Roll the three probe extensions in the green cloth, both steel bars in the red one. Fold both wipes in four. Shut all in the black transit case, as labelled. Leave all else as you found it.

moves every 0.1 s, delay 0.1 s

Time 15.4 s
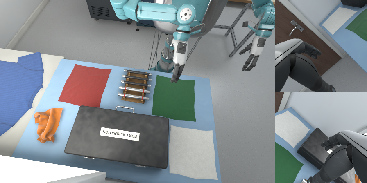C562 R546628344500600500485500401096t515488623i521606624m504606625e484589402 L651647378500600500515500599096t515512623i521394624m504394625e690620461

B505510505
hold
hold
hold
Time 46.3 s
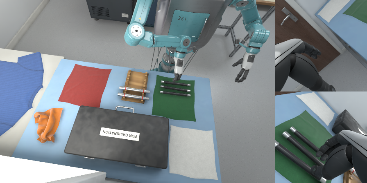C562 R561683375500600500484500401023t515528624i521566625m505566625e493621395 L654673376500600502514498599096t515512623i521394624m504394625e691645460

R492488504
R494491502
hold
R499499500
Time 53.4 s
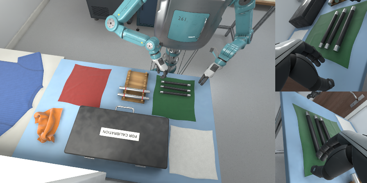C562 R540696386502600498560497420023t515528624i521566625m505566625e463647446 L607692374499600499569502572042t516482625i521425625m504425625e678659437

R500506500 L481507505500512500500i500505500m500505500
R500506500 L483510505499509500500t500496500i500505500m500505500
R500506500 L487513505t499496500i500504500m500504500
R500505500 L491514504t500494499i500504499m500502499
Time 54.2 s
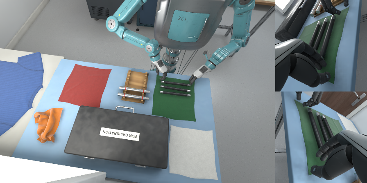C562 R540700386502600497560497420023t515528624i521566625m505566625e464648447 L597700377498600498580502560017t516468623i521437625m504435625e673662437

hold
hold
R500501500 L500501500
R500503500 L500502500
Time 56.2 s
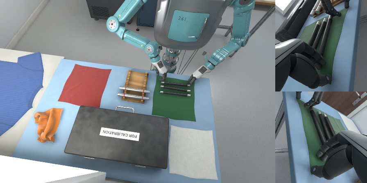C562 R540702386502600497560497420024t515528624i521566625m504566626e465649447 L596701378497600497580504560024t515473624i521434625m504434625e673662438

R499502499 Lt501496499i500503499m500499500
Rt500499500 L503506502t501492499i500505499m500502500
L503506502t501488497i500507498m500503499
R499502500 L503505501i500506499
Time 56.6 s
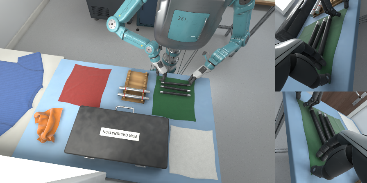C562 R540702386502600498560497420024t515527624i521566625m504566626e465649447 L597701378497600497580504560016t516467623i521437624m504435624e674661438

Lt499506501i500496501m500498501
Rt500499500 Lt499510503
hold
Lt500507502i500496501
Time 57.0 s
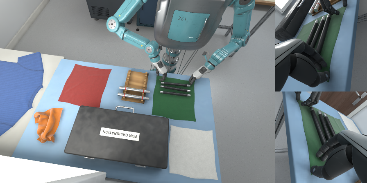C562 R540702386502600498560497420024t515528624i521566625m504566626e465648447 L597702379498600498580503560017t515467623i521436625m504435625e673661438

Rt499498501 Lt500506501i500499500
Lt500506501
hold
Lt499506501
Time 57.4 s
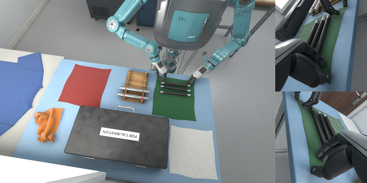C562 R540702386502600498560497420024t515528625i521566625m504566626e465648447 L597702378498600499580502560020t515470624i521435625m504435625e673661438

hold
Rt499498500 Lt499506501
hold
hold
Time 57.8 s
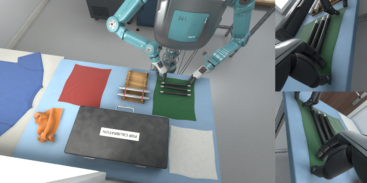C562 R540702386502600498560497420024t515528624i521566625m504566626e465648447 L597702379498600499580502560022t515471624i521435625m504435625e673661438

hold
hold
Lt499505501
Lt499508501i500498500m500497500
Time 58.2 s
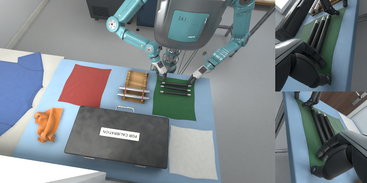C562 R540702386502600498560497420024t515528624i521566625m504566626e465648447 L597702379498600499580502560022t515472624i521435625m504435625e673661438

hold
L501501500t499508501
Rt498497501 L500500500
hold
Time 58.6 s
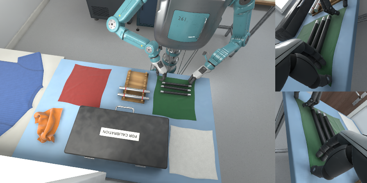C562 R540702386502600498560497420024t515528624i521566625m504566626e465649447 L597702379498600499580502560028t515475625i521433625m504432625e673661438

L500503499t500505500
L500505500t500503500
hold
Rt498497500 L501505500t500501500
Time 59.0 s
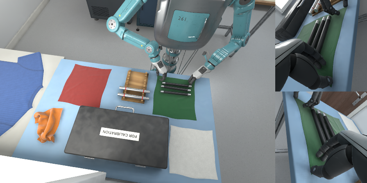C562 R540702386502600497560497420024t515528625i521566625m504566626e465648447 L597702378498600499580502560030t515478625i521433625m504432625e673662438

hold
Lt500500501
Rt499497500
Lt500499500
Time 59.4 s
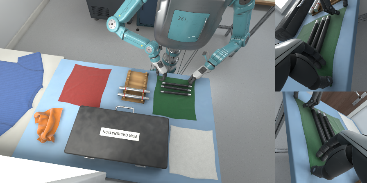C562 R540702386502600497560497420024t515527624i521566625m504566626e465649447 L597702378499600499580502560030t515477625i521433625m504432625e673662437

Rt499499500i500499500m500499500 Lt500498500m500501501
R499502499t500503499i500498499m501498499 L500505500t500494499i500501500m500501500
Rt500500501i500499500m500498500 L499505500t501488498i500505499m500502499
R500502498t500501500i500499500m500499500 L499505499t501482495i500509498m500505498
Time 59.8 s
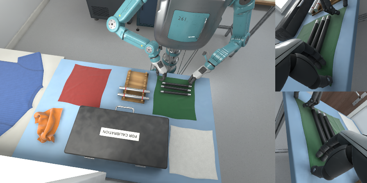C562 R540702386502600498560497420021t515529624i521564625m504565625e465649447 L597702378499600499580502560026t515474624i521433625m504433625e673662437

Rt501508498i500495499m500497499 L499504499t502480494i500512497m500506498
R500502498t500503500i500497500m500497500 L498503499t502484495i500510497m500506498
Rt500504499i500498499m500498499 L498502499t501487496i499509497m500506499
R501501499t499496502i500502501m500500501 Li499507498
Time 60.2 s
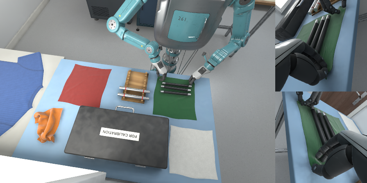C562 R540702386502600498560497420014t516533623i521561625m504562625e465649447 L596703378498600499580502560000t517453619i521444622m504440623e672662437

Rt499501501i500498501m500497500 L499501499t501492497i500508498m500504500
R501501498 L498501499t502491496i500509497m500504499
Rt500504499i500497499m500498499 Li500510497m500504499
R501502499t501512496i500492497m500496498 L498502499t502490496
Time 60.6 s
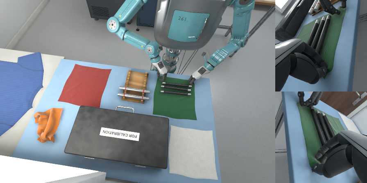C562 R541702385502600498560497420011t515533624i521560626m504560625e465649446 L596703377498600499580502560000t515452619i521445623m504445622e672662437

R501502499t500503500i500496500m500497500 Li499510496m500502500
R501501498 L499502499t502488495i499511496m500503500
R501500498t500498502i500499501m500498501 L499502499
Rt500500501i500496500m500496500 L499502499t503488495
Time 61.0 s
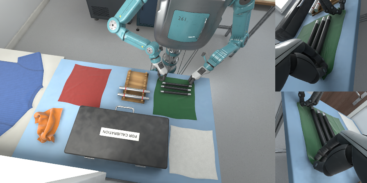C562 R541702385502600497560497420002t515539623i521555625m504557625e466649446 L595703377498600499580502560000t515452620i521446623m504447622e671662436

R500501499t500502501m500496500 L498502499t503487494i499512495m500503499
R500502499t500503500i500495500m500496500
R500502499t500504500i500495499m500496500
Rt500501500i500493498m500495500 Lt503487494i498512495
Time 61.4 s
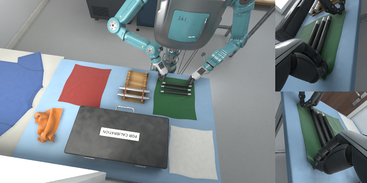C562 R542702385502600497560497420000t515539625i521553626m504552625e466649446 L595703377498600498580502560000t515452620i522446624m504448622e671663436

Ri500497499m500495500
Rt501510496i499492497m501497498
Rt502521492i498486494m501495496 Lt503486494
Rt503529487i497480491m501492495
Li498513495m501502499
hold
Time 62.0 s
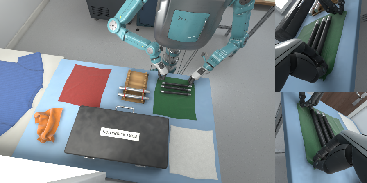C562 R542702384502600497560497420000t514541624i522550626m504550625e466649446 L595703377498600499580503560000t514452620i521446624m504449622e671663436

Lm500503499
Li500514494
Lt504485493
R499501500 L501502500
R499500500 L501501500
R499498499 L500499500i499514494
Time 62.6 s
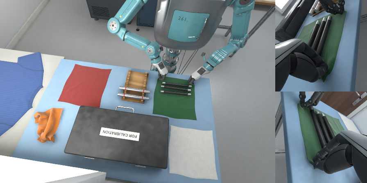C562 R542702384502600497560497420000t514541624i522550625m504550625e466649446 L595702377498600498580503560000t514452621i521446624m504449622e671663436

R500495499 L500496499
R500493498 L500493499
R500492498 L500492498i500515493
R499491498501500500500 L499492498
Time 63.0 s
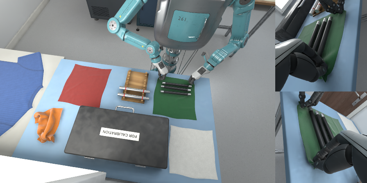C562 R541700384502600497560497420000t514541624i522550625m504550625e466649445 L595700376498600499580502560000t514451621i520445625m504449622e671662435

R499491497502500500500 L500492497502500500500
R500492496503500500500 L500492496503500500500i498514494
R500492495505500499500 L499492495504500499500
R499493495505500499500 L499493495505500499500m501503499
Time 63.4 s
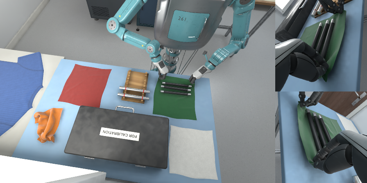C562 R541696383502600501560500420000t514541624i522549625m504550625e465647442 L595697375498600502580500560000t515451620i523446624m504450622e670662431

R499494495504500500500 L499494495505500500500
R500495496504500500500 L499495496504500500500t503486493
R500496497 L500496497503500500500
R500498498502500499500
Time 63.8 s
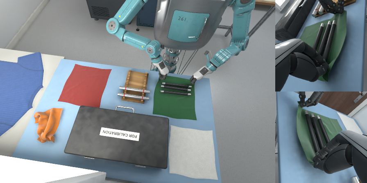C562 R541694381503600507560504420000t514541624i522549625m504550625e466646438 L594695374499600508580496560000t515451620i523446625m505450622e669662427

R500500500501500500500
hold
hold
R500500500 L500500500
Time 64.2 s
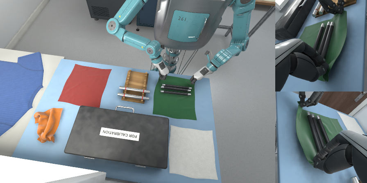C562 R541694381503600508560505420000t514541624i522549625m504550625e466646438 L594694373499600509580495560000t515451620i523446625m505450622e669662427

R499499498501500499500 L500500498501500499500
R499499496503500499500 L499499496503500499500
R499499494505500500500 L499498494505500499500
R499498492507500500500 L499497492507500499500
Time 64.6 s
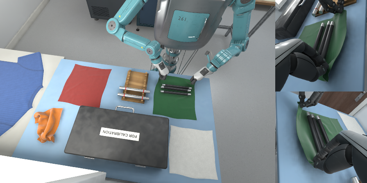C562 R541693380504599511560507421000t514541624i522549625m504550625e466646436 L594694372500599512580493560000t515451620i523446625m505450623e667661424

R499497490508500499500 L499497491508500499500
R498497489509500498500 L499497489509500499500
R498497489509500498500 L499497489510500499500
R498497489509500499500 L499497489510500499500
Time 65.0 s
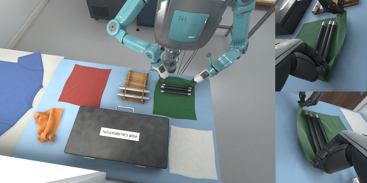C562 R540692376505597523561515422000t514541624i522549625m504550625e468644430 L594693369502597524580484558000t515451620i523446625m505450622e663660416

R498498489510500499500 L498498489509500499500
R499499489510500499500 L499499489509500499500
R499500489509500499500 L499500489510500499500
R499500489509500499500 L499500489510500499500
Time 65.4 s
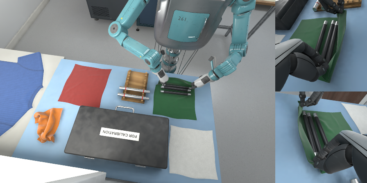C562 R540691372507593537561525425000t513541624i522548625m504550625e472643423 L593692365503592538579474555000t515451620i523446625m505450622e658658408

R498501489510500499500 L498501489509500498500
R498502489510500499500 L498502489509500498500
R499502489509500499500 L498502489509500499500
R499502489509500499500 L499502489509500499500
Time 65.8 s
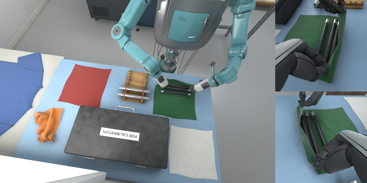C562 R539692368509586550562535430000t513541624i522548625m504550626e477642417 L593692360505586551579465551000t515451620i523446625m505450622e652655401

R498502490508500499500 L499502490508500499500
R498502491507500499500 L499502491507500499500
R499502493505500499500 L499502494505500499500
R500501496504500500500 L500501496503500499500
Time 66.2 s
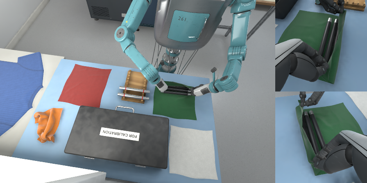C562 R538692364510579560562542434000t513542624i522548625m504551626e482641412 L592693357507579561578458546000t515451620i523446625m505450622e648652396

R500500498 L500500498
L499500499501500500500
hold
L500500500
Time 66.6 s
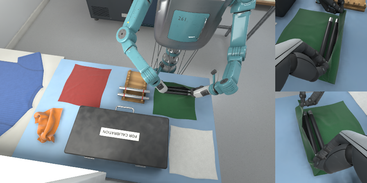C562 R538692363510578562562544435000t513542624i522548625m504551626e483640411 L592693356507578563578456545000t515451620i523446625m505450622e646651395

hold
hold
R500501499501501499500 L500501499501500500500
R499501497503501499500 L500501497503500500500
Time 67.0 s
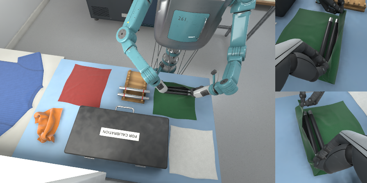C562 R538692363510578562562544435000t513542624i522548625m504551626e483640411 L592693356507578563578456545000t515451620i523446625m505450622e646651395

R499502495505500500500 L499501494504500499500
R499502493506499500500 L499502492505500499500
R499503491507500499500 L499503490507500499500
R498503491507500499500 L499504490508500499500
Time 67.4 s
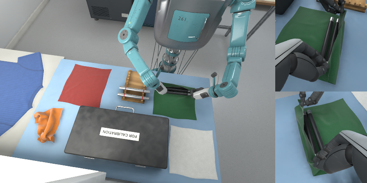C562 R538693361511573568563548438000t513542624i522548625m504551626e489639407 L592693353508573568577453542000t515451620i523446625m505450622e642647390

R498503491507500499500 L499504490507500499500
R498503492506500499500 L499503490505500499500e486480484
R499503492 L499503490503500499500e488482486
R499504492 L499504490e488486490
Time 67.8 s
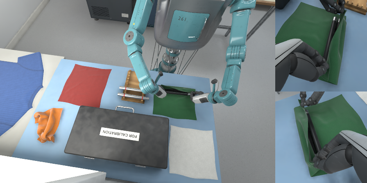C562 R537694358513566574564552443000t513542624i522548625m504551626e496636401 L592694349509566575577448537000t515451620i523446625m505450622e635639384

R499504493 L498504492e488489493
R499503494 L499503493e489489494
R500502496 L500502495
R500502497 L500502497
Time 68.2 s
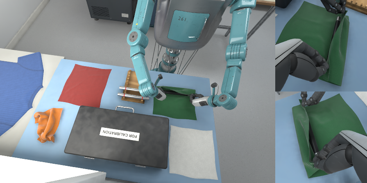C562 R537696355513566574564552443000t513542624i522548625m504551626e501634399 L591696346509565575577447537000t515451620i523446625m505450622e630635381

L500501498
hold
hold
hold
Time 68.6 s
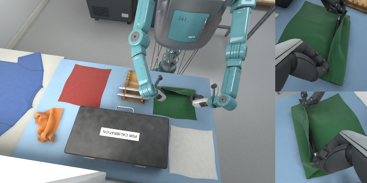C562 R537696355513566574563552443000t513542624i522548625m504551626e501633398 L591696345509566575577447537000t515451620i523446625m505450622e629634381

hold
Lt502489495i497512495m500501500
Lt501502500i498503498m499494501
Lt500516503i499492500m499490502
Lt500521504i500488501m499485503
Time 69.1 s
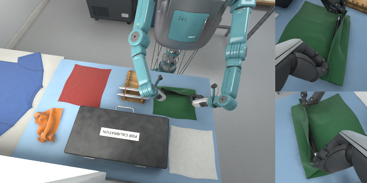C562 R537696355513566574563552443000t513542624i522548625m504551626e501633399 L591696345509566575577447537000t515455621i521444624m504445623e629634381

Lm500489502
hold
hold
Lm500499500
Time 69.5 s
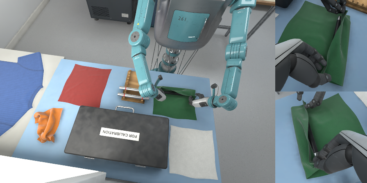C562 R537696355513566574563552443000t513542624i522548625m504551626e501633399 L591696345509566575577447537024t515473625i522434626m504434625e629634381

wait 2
L500500499
L500498498
L500497496t500501500i500499500m500499500
L500495493
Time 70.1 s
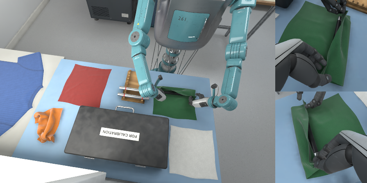C562 R537696355513566574563552443000t513542624i522548625m504551626e501633399 L591696345509565575577447537024t515473625i522434626m504434625e628632380

L500493492t500502500i500498500m500498500
L501491493
L501491494498500501500t500502500m500498500
L501492496495500501500
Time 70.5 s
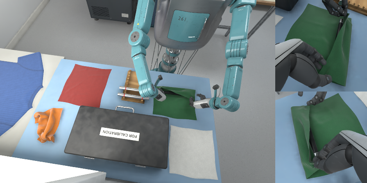C562 R537696355513566574563552443000t513542624i522548625m504551626e501633399 L591693342509566575577447537028t515474625i522432626m504432625e625627378

L502494500492500501500
L502494502491500501500t500501500i500499500m500499500
L501492502489500502500
L501490501488500502500t500502500i500498500m500499500
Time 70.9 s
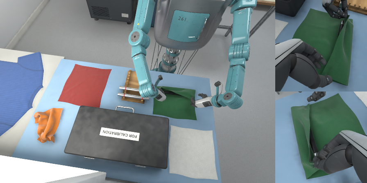C562 R537696355513566574563552443000t513542624i522548625m504551626e501633399 L592690341508574566577454543030t515476625i522431626m504430625e638638383

L502489502487500502500
L502489503486500502500m500499500
L501490504488500502500
L501491503490500502500m500499500
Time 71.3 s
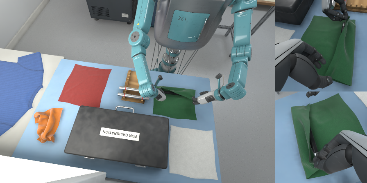C562 R537696355513566574563552443000t513542624i522548625m504551626e501633399 L593686342506586550579465551033t515477625i522429626m504429625e648644389

L501493501492500501500
L501496501495500501500
hold
L500500500
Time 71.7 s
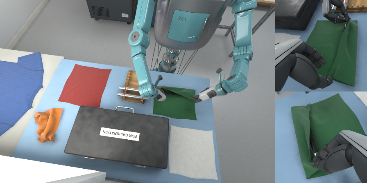C562 R537696355513566574563552443000t513542624i522548625m504551626e501633399 L593684342504591541579472554033t515477625i522429626m504429625e651646391

L500500500500500500500
hold
L500500500
Rt505525489i498484493m500492495
Rt504515494i498493496m500498497
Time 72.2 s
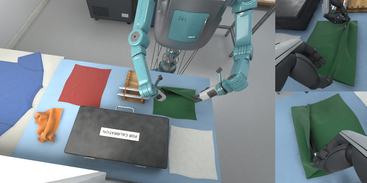C562 R537696355513566574563552443000t513542624i521548625m504551626e501633399 L593684342504591541579472555033t515477625i522429626m504429625e651646391

Rt503497499i500508500m500509499
Rt502486501i501516501m501512500
Rt503483501i501516500m501513500
Ri500512500
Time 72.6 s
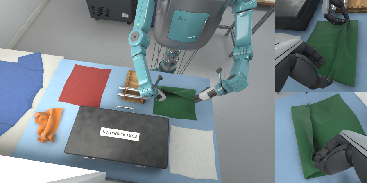C562 R537696355513566574563552443010t515535624i521559625m504561625e501633399 L593684342504591541579472555033t515477625i522429626m504429625e651646391

Rt500495500i500505500m500504500
hold
R500499499
R499498497
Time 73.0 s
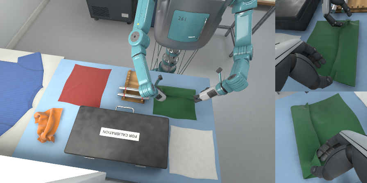C562 R537696354513566574563552443025t515526624i521567625m504567625e501633398 L593684342504591541579472554033t515477625i522429626m504429625e651646391

R498497495t500499500i500501500m500501500
R497495492
R496492490t500498500i500502500m500502500
R495488492496500501500
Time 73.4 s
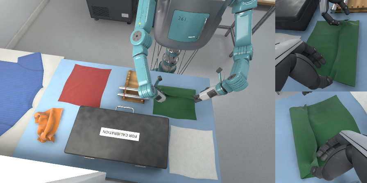C562 R536694351513566574564552443027t515526624i521568625m504568625e506629395 L593684342504591541579472554033t515477625i522429626m504429625e651646391

R494485494491500502500t500498500i500502500m500502500
R491483498488500502500i500501500
R491481500487500501500i500501500
R491482501487500501500e463502517
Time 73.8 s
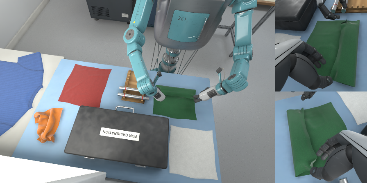C562 R532687349511577563562544435031t515524624i521570625m504570625e491632401 L593684342504591541579472554033t515477625i522429626m504429625e651646391

R489484501487500501500e468499516
R487486502488500501500
R486487502489500501500
R485489501490500501500
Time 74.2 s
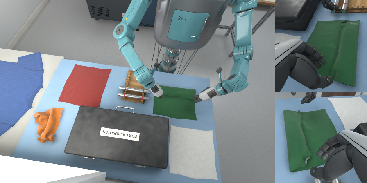C562 R527681350509588547561533428031t515524624i521570625m504570625e478632408 L593684342504591541579472555033t515477625i522429626m504429625e651646391

R484490500490500501500
R485492501491500502500
R487493501493500501500
R490495500495500501500
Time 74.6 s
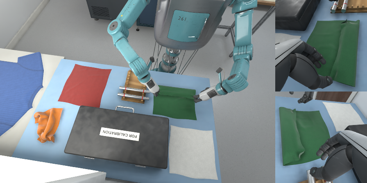C562 R521677349507593535561524424031t515524624i521570625m504570625e471631414 L593684342504591541579472554033t515477625i522429626m504429625e651646391

R494496500496500500500
R497498500
hold
R500500500
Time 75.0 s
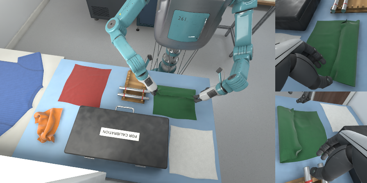C562 R519677349507595532561521423031t515524624i521570625m504570625e469631416 L593684342504591541579472554033t515477625i522429626m504429625e651646391

hold
Lt501500500i500498500
Lt518494500i500490500m500494502
Lt542473491i502466497m500480503
Lt550453475i504445484m500447496
Lt532440460i504448478m500433481
